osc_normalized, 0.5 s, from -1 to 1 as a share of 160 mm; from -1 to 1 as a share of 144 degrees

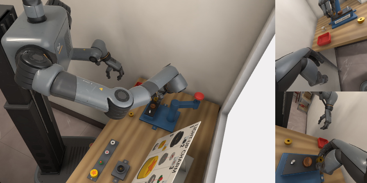R 555 31 79, 0 0 -100, -53 84 0, 16, tips 17 30 123, 25 65 124, 6 62 124, -13 42 56. L 314 236 43, -11 -1 -99, -99 -5 11, 40, tips 17 -18 123, 26 -75 124, 6 -75 125, -13 -40 67. Base. Camera 386 -759 932, 6 70 -71, 100 -2 6

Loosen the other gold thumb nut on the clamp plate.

[0.002, -0.003, 0.026, 0.000, 0.001, -0.006, 0.61, -0.012, -0.162, 0.058, 0.006, 0.087, 0.025, 0.000, 0.085, 0.036, -0.001, 0.003, -0.005, 0.000, 0.000, 0.000, 0.000, 0.000, 0.000, 0.15, 0.000, 0.000, 0.000, 0.000, 0.000, 0.000, 0.000, 0.000, 0.000, 0.000, 0.000, 0.000, 0.000, 0.000, 0.000]
